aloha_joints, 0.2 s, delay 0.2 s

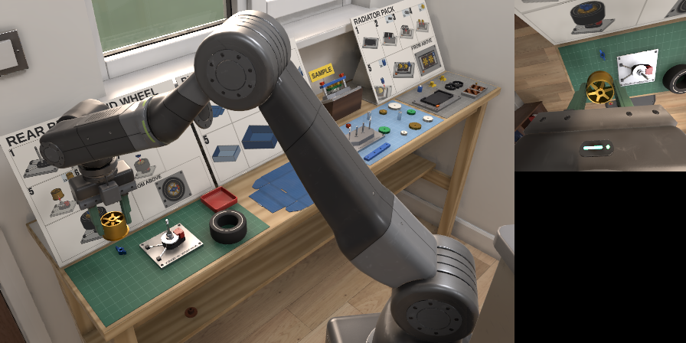R joints -67 47 63 0 69 37, 355 532 122, 0 0 -100, 50 -87 0, 47. Torso joints 355. Camera -390 294 741, 82 -6 -57, -9 -100 -3
[-1.170, 0.828, 1.103, 0.003, 1.206, 0.644, 0.43, 0.355]

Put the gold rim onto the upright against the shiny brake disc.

[-1.053, 0.742, 1.269, 0.002, 1.134, 0.601, 0.34, 0.355]
